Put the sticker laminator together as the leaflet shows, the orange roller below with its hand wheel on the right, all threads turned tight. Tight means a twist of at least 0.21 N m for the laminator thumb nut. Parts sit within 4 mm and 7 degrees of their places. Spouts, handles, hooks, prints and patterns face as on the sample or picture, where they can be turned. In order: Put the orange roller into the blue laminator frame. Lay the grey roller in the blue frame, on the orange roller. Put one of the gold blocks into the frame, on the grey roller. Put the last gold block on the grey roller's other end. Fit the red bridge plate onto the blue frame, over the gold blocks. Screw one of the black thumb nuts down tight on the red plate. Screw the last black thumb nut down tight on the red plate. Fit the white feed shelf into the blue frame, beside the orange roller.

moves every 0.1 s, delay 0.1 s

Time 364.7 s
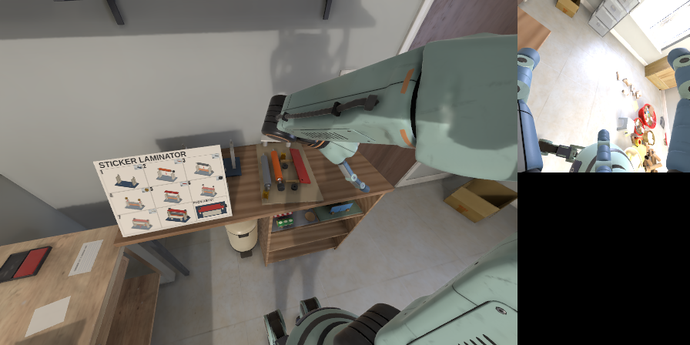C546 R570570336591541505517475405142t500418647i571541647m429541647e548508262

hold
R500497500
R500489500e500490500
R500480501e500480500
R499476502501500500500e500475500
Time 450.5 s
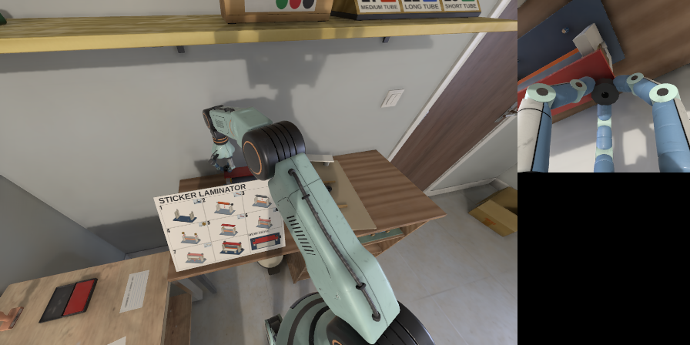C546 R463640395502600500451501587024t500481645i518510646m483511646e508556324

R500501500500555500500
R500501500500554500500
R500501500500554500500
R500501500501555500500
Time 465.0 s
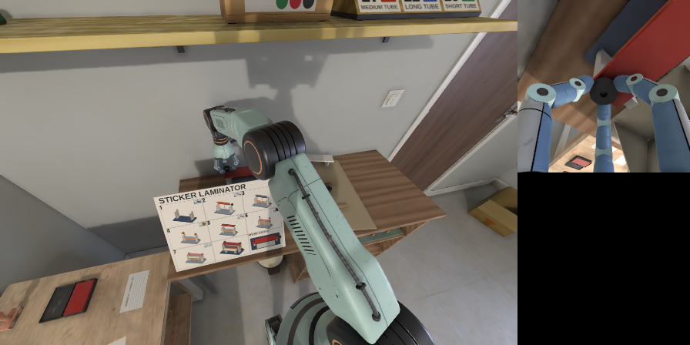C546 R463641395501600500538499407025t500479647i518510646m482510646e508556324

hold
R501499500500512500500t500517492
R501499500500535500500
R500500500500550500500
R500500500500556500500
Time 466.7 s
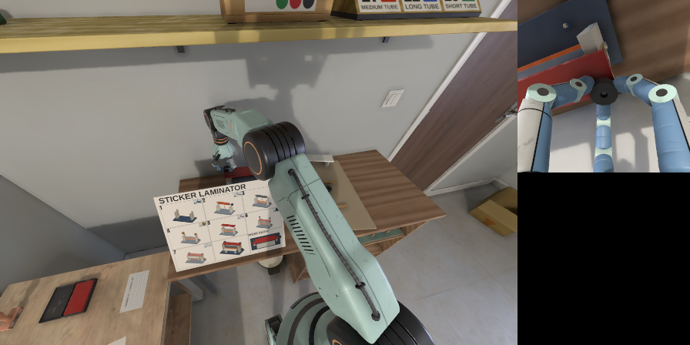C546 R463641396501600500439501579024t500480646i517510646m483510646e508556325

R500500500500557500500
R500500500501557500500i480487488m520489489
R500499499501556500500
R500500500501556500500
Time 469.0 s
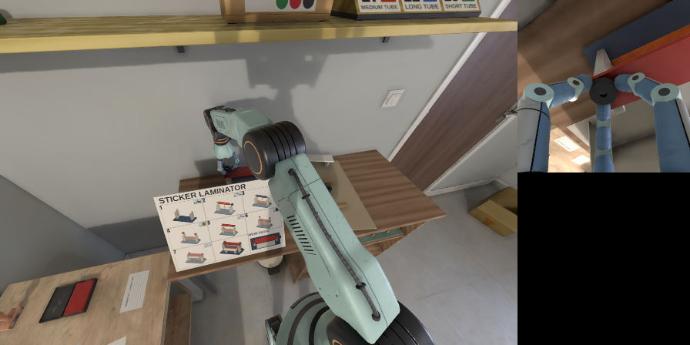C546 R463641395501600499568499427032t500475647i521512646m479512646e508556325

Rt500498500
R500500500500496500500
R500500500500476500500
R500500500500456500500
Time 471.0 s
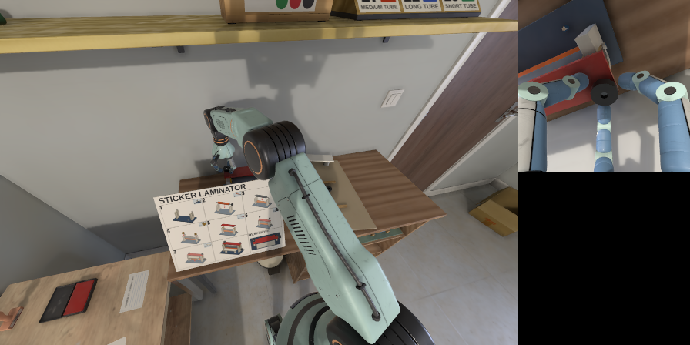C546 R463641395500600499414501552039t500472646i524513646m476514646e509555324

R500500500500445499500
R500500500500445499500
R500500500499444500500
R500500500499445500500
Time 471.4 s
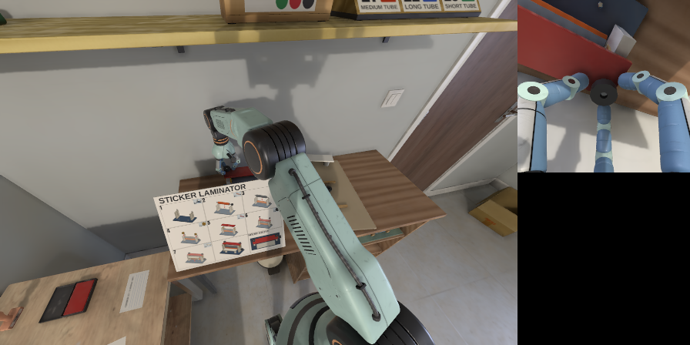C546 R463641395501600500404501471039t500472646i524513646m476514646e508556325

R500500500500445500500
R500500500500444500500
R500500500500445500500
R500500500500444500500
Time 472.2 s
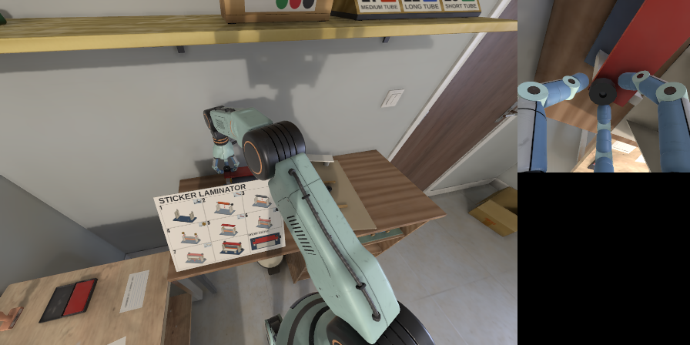C546 R463641395501600500534499406039t500472646i524513646m476514646e508556324

R500500500500498500500
hold
hold
Rt500505500i495498500m504497500
Rt500511500i490495500m510494500
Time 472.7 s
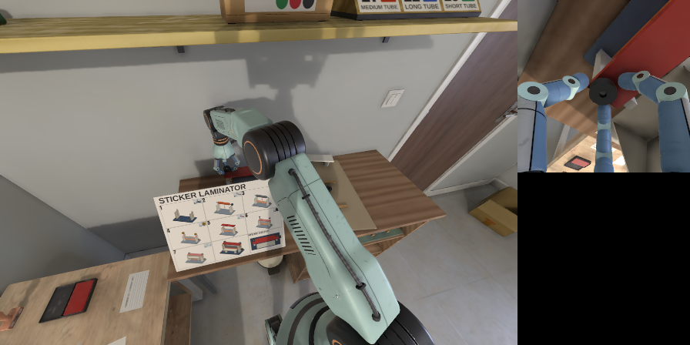C546 R463641395501600500538499408039t500472646i524513646m476514646e508556324

Rt500507500i495497500m505497500
Rt500504499i495497498m505497498
Rt500508495i489493493m511494493
Rt500510495i487492493m512493493
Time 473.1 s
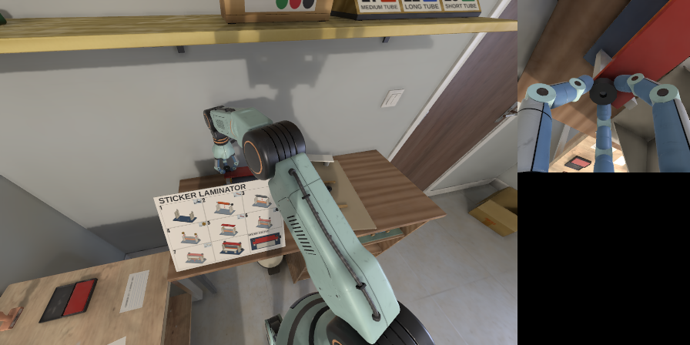C546 R463641395501600500538499407027t500478647i519511646m482511646e508556324

R500499500500504500500
R500499500500523500500i489493494
R500499500500544500500m510493495
R500499500500554500500
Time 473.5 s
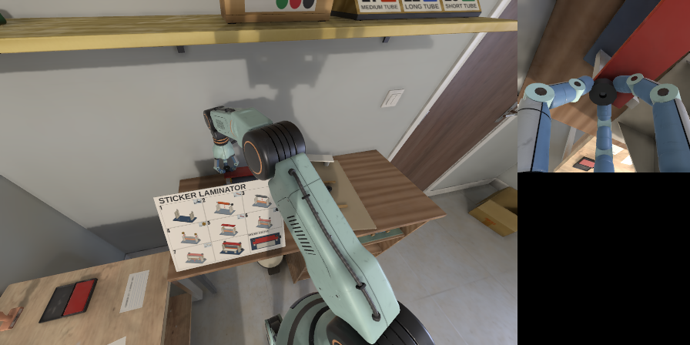C546 R463641395501600500515499401025t500479646i518510646m483511645e508556325

R500499500501556500500t500511495i486492493m512492494
R500499500501556500500t500512494i484491491m514490492
R499499500500556501500t500514493i482490490m516489491
R500499500500555501500
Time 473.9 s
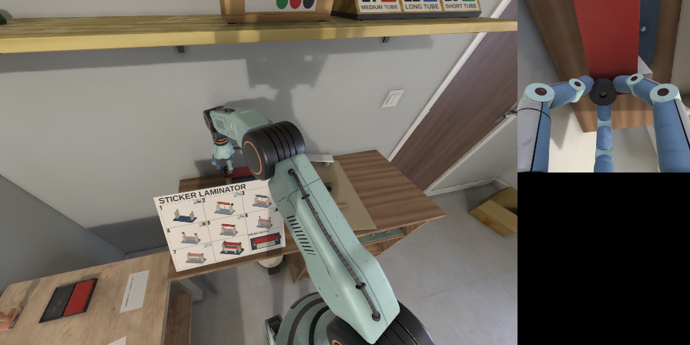C546 R463641395501600500436500424025t500479646i518510645m483511645e508556325

R500499500500555500500m515489491
R500499500500556500500t500513494
R500499500501556500500
R500499500501557500500
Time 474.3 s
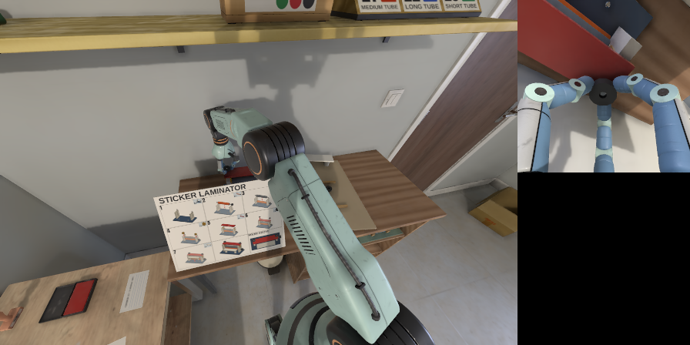C546 R463641395501600499400501497025t500479645i518510645m483510645e508556325

R500499500500555500500
R500499500500555500500
R500499500500556500500
R500499500501555500500
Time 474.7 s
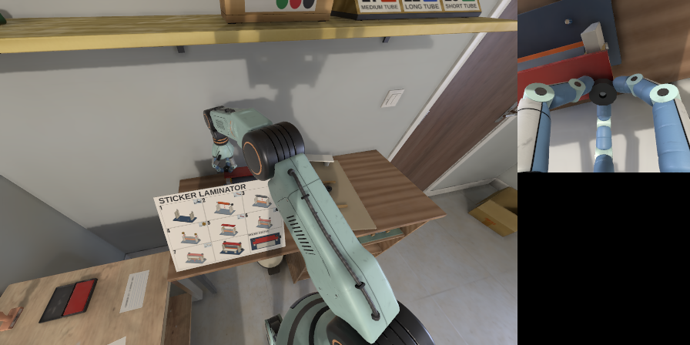C546 R463641395501600499431501573025t500479646i518510645m483510645e508557325

R500499500501556500500
R500499500500556501500
R501499500500557501500
R501499500501555500500
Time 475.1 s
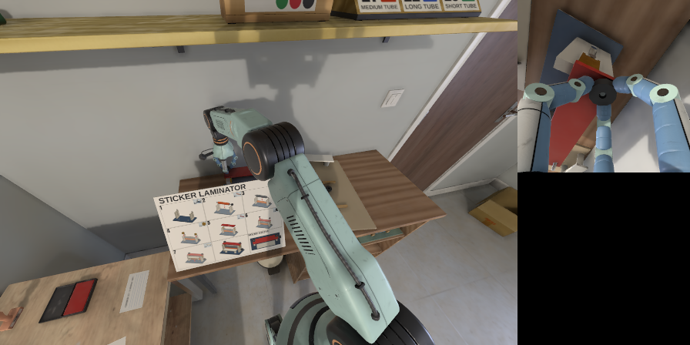C546 R463641396500600499509501600025t500479646i517510645m483510645e508556325

R500499499501556500500
R500499499500557500500
R500499500500555500500
R500499499501556500500
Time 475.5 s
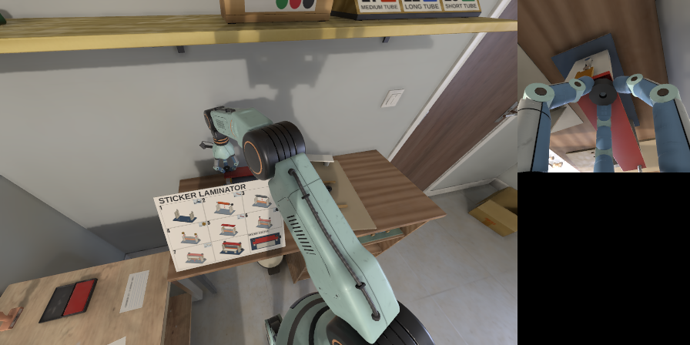C546 R463641396501600499580500560025t500479646i517510645m483510645e508556325

R500499499501557500500
R500499499500556500500
R500499499500556500500
R500499499501557500500i484489491m514488491
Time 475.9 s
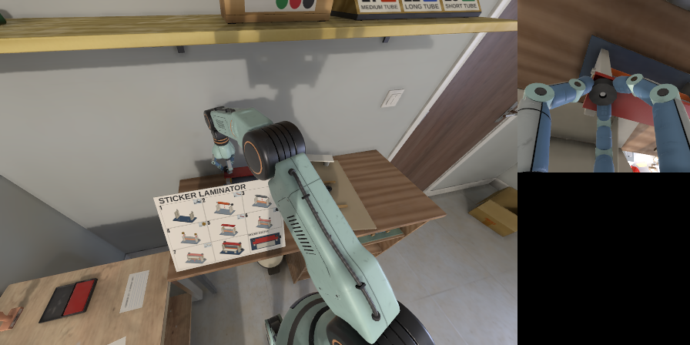C546 R463641395501600499598499478025t500479646i518510645m483510645e508556325

R500499499501551500500
R499499500500532500500
R499499500500512500500
hold
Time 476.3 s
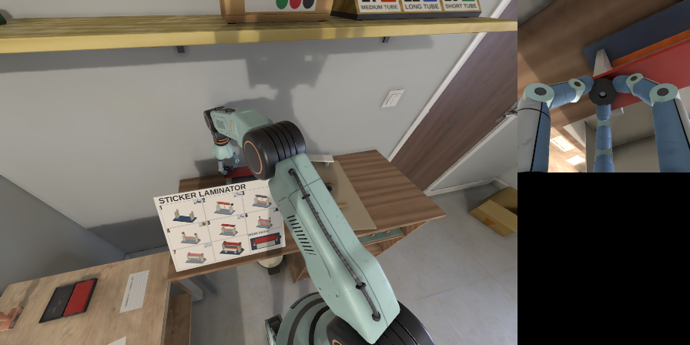C546 R463641395501600499568499427025t500479646i518510645m483510645e508556325

hold
Rt500509496i489494494m509493495
Rt500503499i496498499m503497499
Rt500499500i501500500m499500500
Rt500497500i502501500m497501500
R500500500t500497500i502501500
Rm498501500
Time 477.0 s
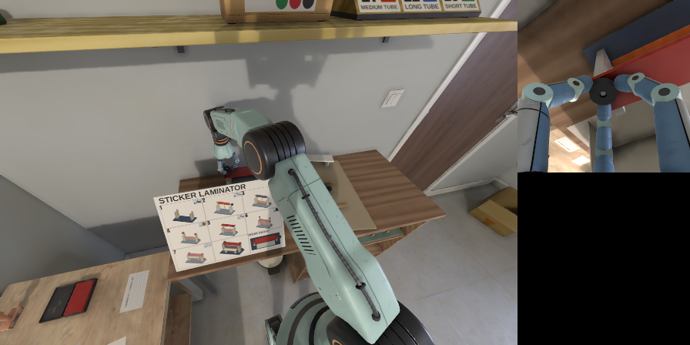C546 R463641395501600500568499427030t500476646i520511646m481511646e508556325

hold
Ri501501500m498501500
R500500500500496500500t500499500i502501500m498501500
R500500500500478500500t500498500i502502500m498501500
R500500500499458500500m498501501
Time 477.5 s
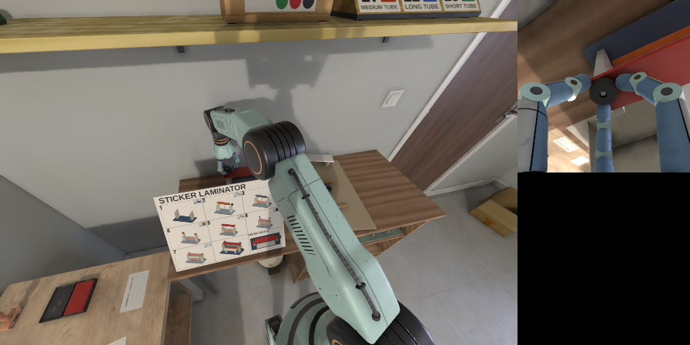C546 R463641395501600500573499432034t500474646i522512646m478512646e508556324

R500499500499448500500t500499501
R500500500500447500500
R500500500500447500500i501500500
R500500500500446500500
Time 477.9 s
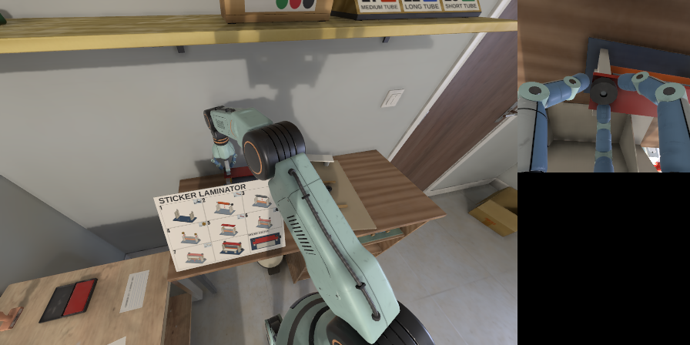C546 R463641395501600500600499501038t500473647i523514646m477513647e508556325

R500500500499447500500
R500500500499446500500
R500500500500446500500t500499500
R500500500500447500500
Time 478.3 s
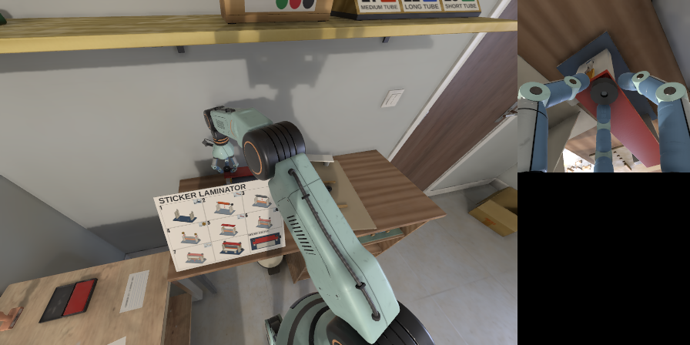C546 R463641395501600499568500574038t500473647i524513646m477513647e508556324

R499499500500447500500
R500500500500446500500
R500500500499446499500
R500500500499447499500
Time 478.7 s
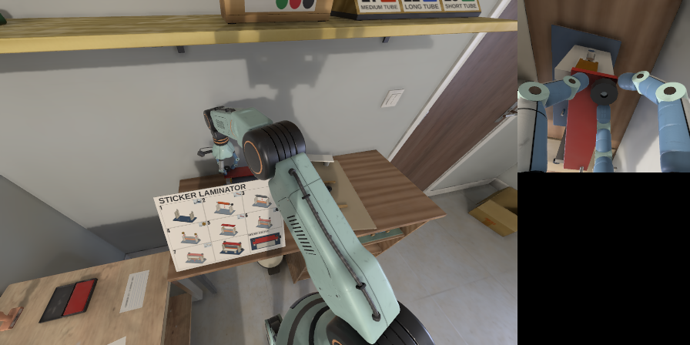C546 R463641395501600500494500600039t500472647i524513646m477513647e508556325

R500500500500447500500
R500500500500446500500
R500500500499447500500
R500500500499446500500
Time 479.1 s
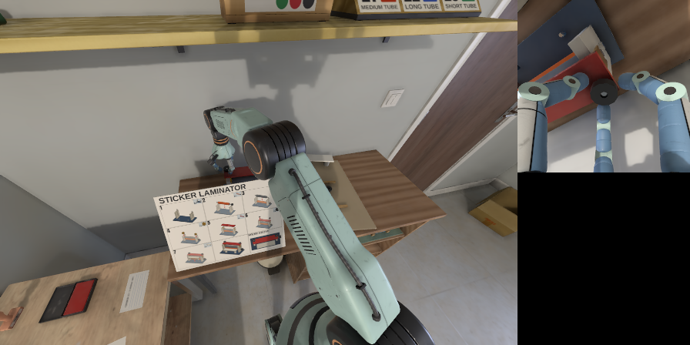C546 R463641395501600500424501565039t500472647i524513646m477513647e508556325

R500500500500446500500
R500500500500450500500
R500500500500469500500
R500500500
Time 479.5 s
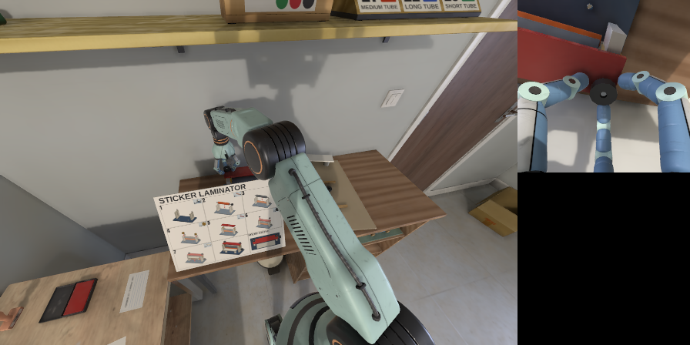C546 R463641395500600499400500496039t500472647i524513646m477513647e508556325

hold
R500500500500500500500
hold
Rt500507500i495498500m505497500
Rt500504499i498499499m502499499
Rt500508497i491495497m510494496
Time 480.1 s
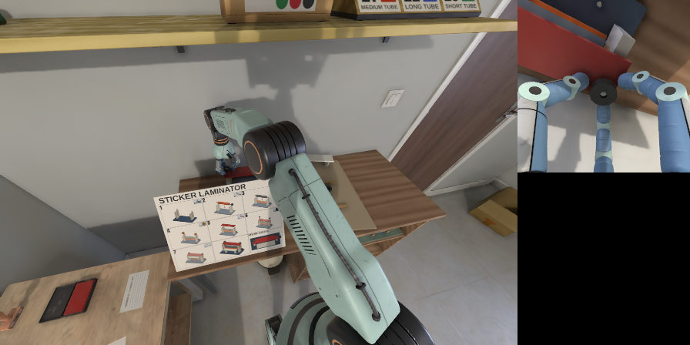C546 R463641395500600499400500492033t500475647i522513646m479512647e508556325

Rt500505500i497498500m504498500
Rt500499501i496497501m499501501
Rt500505498i494497498m507496497
Rt500512494i486492492m516491491
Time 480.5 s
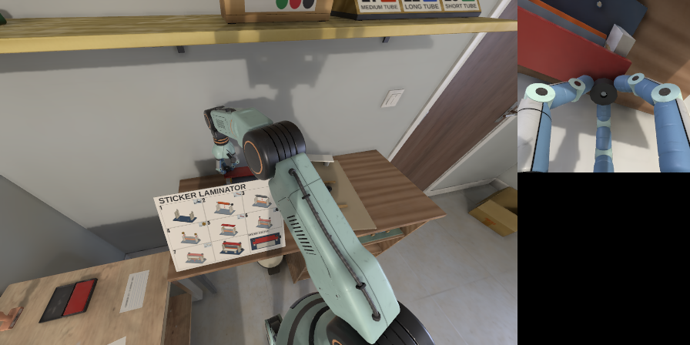C546 R463641395500600499400500492028t500478647i519511646m480511647e508556325

Ri488493492m515491492
R500500500500504500500t500510495i488494494
R500499500500522499500
R499499500500542499500
